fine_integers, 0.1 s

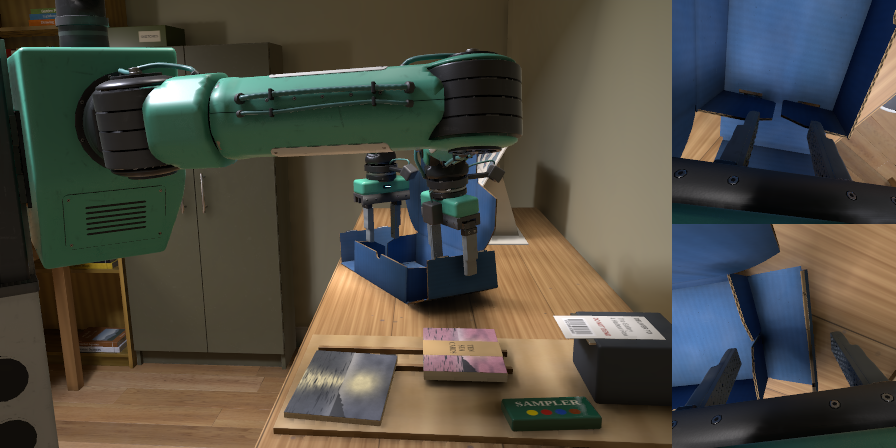R 593 -223 82, 11 1 -99, -9 -100 -2, 91. L 621 41 75, 1 0 -100, -99 10 -1, 49. Base. Camera -118 -1064 392, 48 85 -21, 87 -50 -3
59340,-22253,8233,-31167,1441,-1676,9097,62149,4112,7549,-21014,23301,-107,4904,0,0,0

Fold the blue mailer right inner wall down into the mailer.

60066,-21808,7191,-29330,1506,-1071,11000,61986,4235,6369,-21010,23268,-38,5038,-4,-2,2
